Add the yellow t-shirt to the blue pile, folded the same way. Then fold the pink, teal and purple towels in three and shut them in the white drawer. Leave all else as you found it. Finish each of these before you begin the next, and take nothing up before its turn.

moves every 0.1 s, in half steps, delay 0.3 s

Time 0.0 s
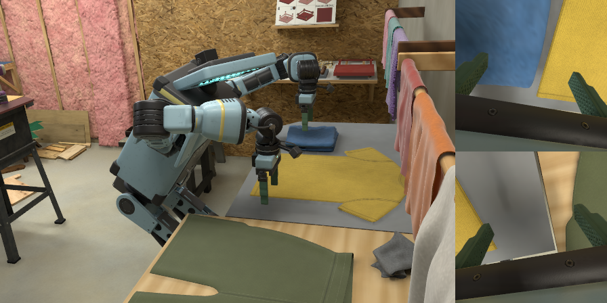C522 R520647536500600499467499406110e443582526 L568639655500600501466501406110e559595730

hold
E508490
E529465
E557432
E582402
E594386
E591390
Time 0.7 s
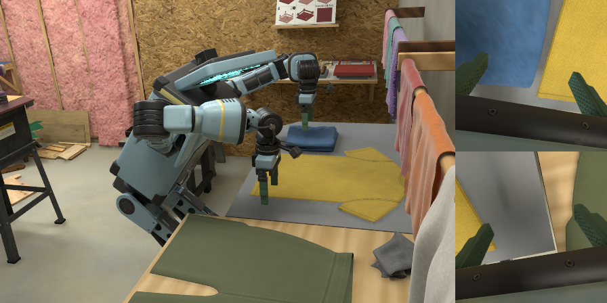C522 R520647536500600499467499406110e443582526 L568639655500600501466501406110e559595730

E573412
E545446
hold
hold
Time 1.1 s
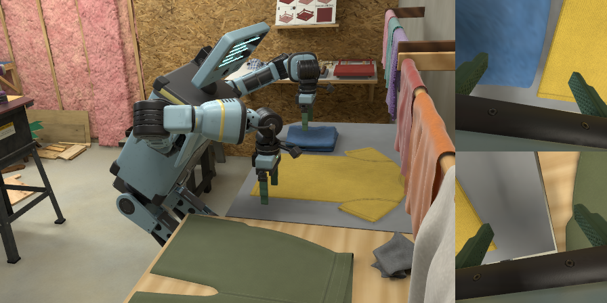C522 R520647536500600499467499406110e443582526 L568639655500600501466501406110e559595730

hold
hold
hold
hold
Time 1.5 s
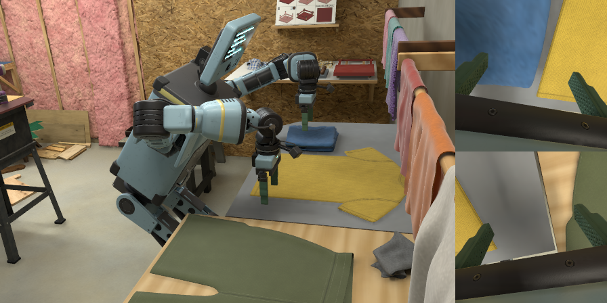C522 R520647536500600499467499406110e443582526 L568639655500600501466501406110e559595730

E500497
E500479
E500449
E500418
E500400
E500402
E500424
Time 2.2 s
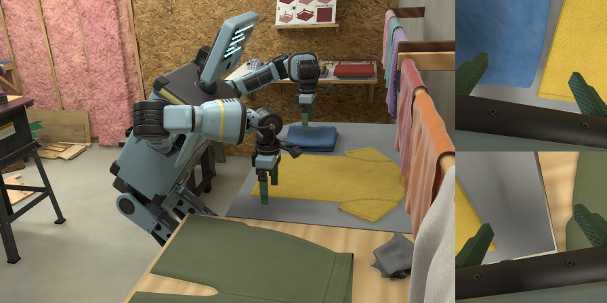C522 R520647536500600499467499406110e443582526 L568639655500600501466501406110e559595730

hold
hold
hold
hold
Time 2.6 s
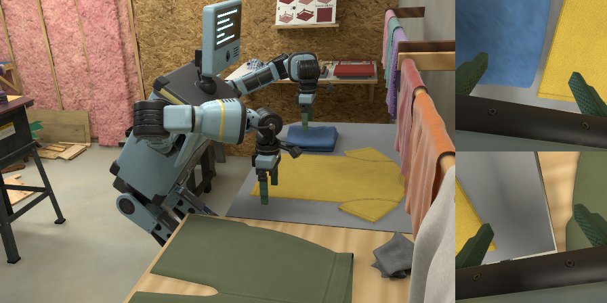C522 R520647536500600499467499406110e443582526 L568639655500600501466501406110e559595730

hold
hold
hold
E500507
E500530
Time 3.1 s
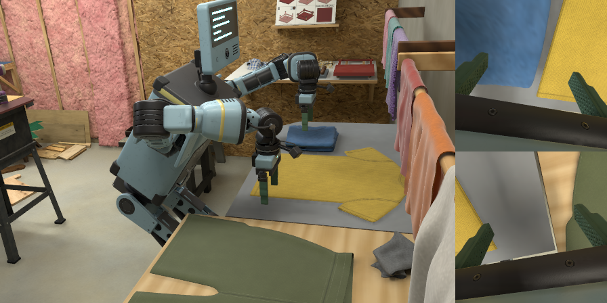C522 R520647536500600499467499406110e443582526 L568639655500600501466501406110e559595730

E500562
E500593
E500611
E500610
E500589
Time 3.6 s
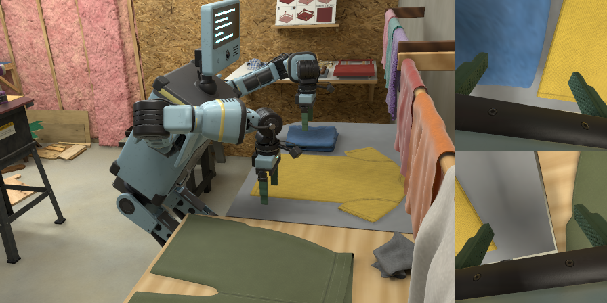C522 R520647536500600499467499406110e443582526 L568639655500600501466501406110e559595730

E500555
hold
hold
hold
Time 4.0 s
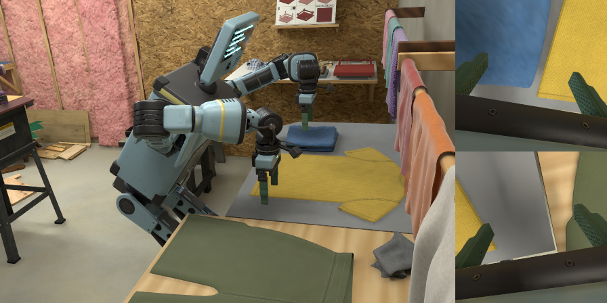C522 R520647536500600499467499406110e443582526 L568639655500600501466501406110e559595730

hold
hold
hold
L521500495498500494494
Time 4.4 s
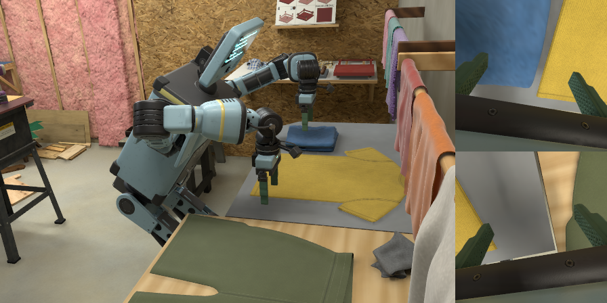C522 R520647536500600499467499406110e443582526 L568639655500600501466501406110e559595730

L545502490496500489485
L560504485495498487500
L569506484494498483490
L576510481493498481500
L580512480493498479489e502504489
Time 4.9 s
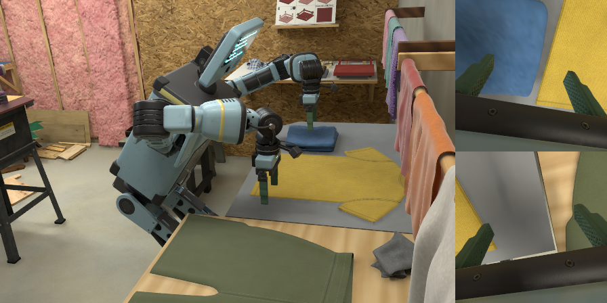C522 R520647536500600499467499406110e443582526 L576639653506600498467501406095e559596729

L584514479492498477500
L584516479492500477489
L582520479492500477500
L580524480493498479489
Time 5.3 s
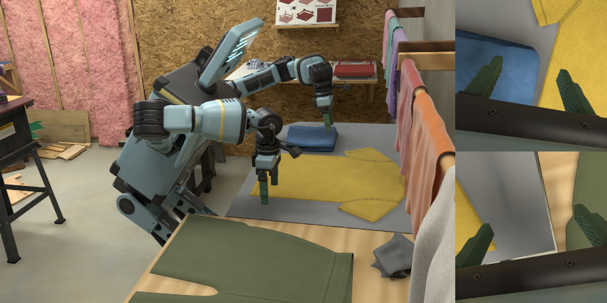C522 R520647536500600499467499406110e443582526 L593641649521598493468500405074e560597726

L576530481493498479500e507520483
L572536481493498481492e506520481
L564540484494498483500e506522481
L559542486497498484494
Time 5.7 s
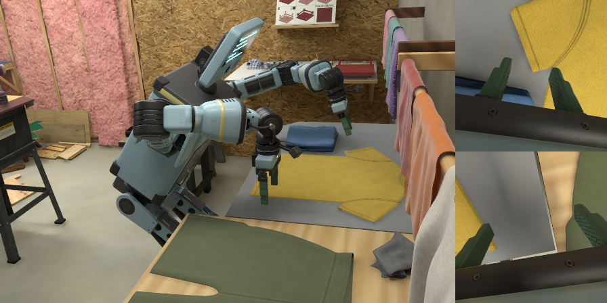C522 R520647536500600499467499406110e443582526 L611647644535593489469500405052e562602722

L548538487497500486500
L538532489496500489500
L521520495
hold
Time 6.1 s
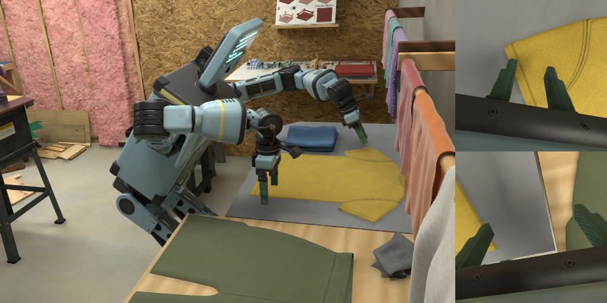C522 R520647536500600499467499406110e443582526 L624656641546588486470501405038e563607717

L500498500499500498500
hold
hold
hold
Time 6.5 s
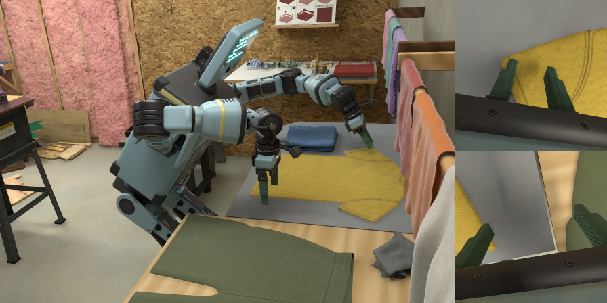C522 R520647536500600499467499406110e443582526 L626658640548587485470500405038e563609717

hold
R497500497
R495498493501500497500
R495498491503502497500e487500498
R492498490503502497500e485498499
R489496487503502497500e480502498
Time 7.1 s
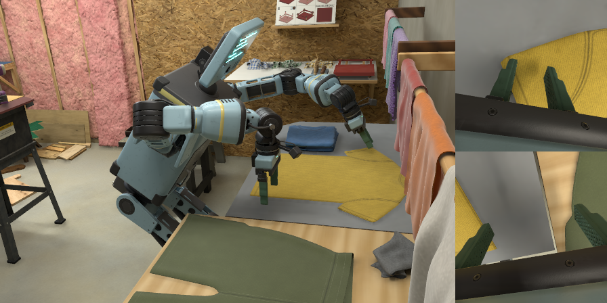C522 R519646535501600500467500406110e442583525 L626658640548587485470500405038e563609717

R488498485504502494500e475508496
R488498483504502494500e471510495
R485498482506502494500e469510496
R483498483507500491500e464512496
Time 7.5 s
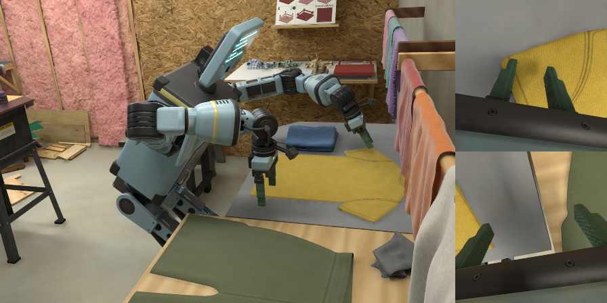C522 R517646532504600503465504406110e438583525 L626658640548587485470500405038e563609717

R483500483507500491500e462516494
R481502483507500491500e462520494
R484504484509500488500e462526494
R485506488512500487500e462528494
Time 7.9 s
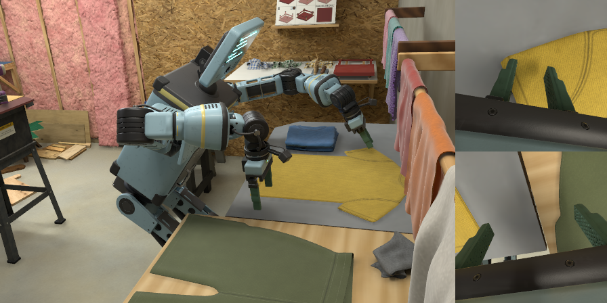C522 R514646529510599508465511407110e431586524 L626658640548587485470500405038e563609717

R487508492512498487500e464532494
R491510493512496485500e466536493
R495514498514496485500e468542492
R497514503516494484500e472544493
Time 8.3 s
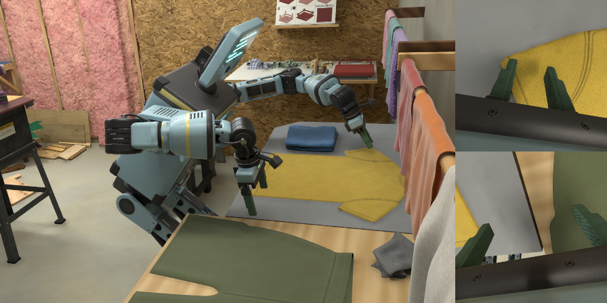C522 R510647526519597516467521408110e422593523 L626658640548587485470500405038e563609717

R501516510515492482500e476548493
R509516514514490480500
R516516520514488480500
R520516527514486480500e501554491
